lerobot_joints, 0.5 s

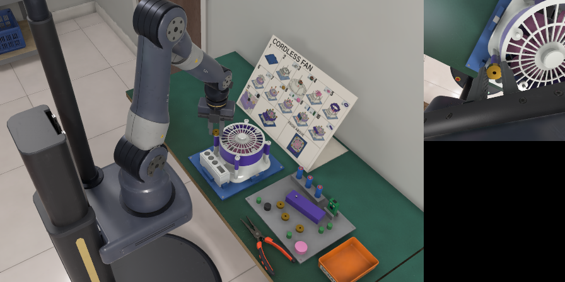R joints -16 22 116 0 42 149, 361 90 123, 0 0 -100, 74 -68 0, 22. Torso joints 468. Base. Camera -215 -755 1128, 38 58 -72, 84 -55 1
{"j1.pos": -16.4, "j2.pos": 22.1, "j3.pos": 115.7, "j4.pos": 0.3, "j5.pos": 42.0, "j6.pos": 148.7, "grip.pos": 20, "t1.pos": 468.5, "forward.pos": 0.0, "left.pos": 0.0, "turn_left.pos": 0.0}

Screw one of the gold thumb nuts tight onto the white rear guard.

{"j1.pos": -16.4, "j2.pos": 22.1, "j3.pos": 115.6, "j4.pos": 0.2, "j5.pos": 42.2, "j6.pos": 165.2, "grip.pos": 0, "t1.pos": 468.5, "forward.pos": 0.0, "left.pos": -0.1, "turn_left.pos": 0.0}
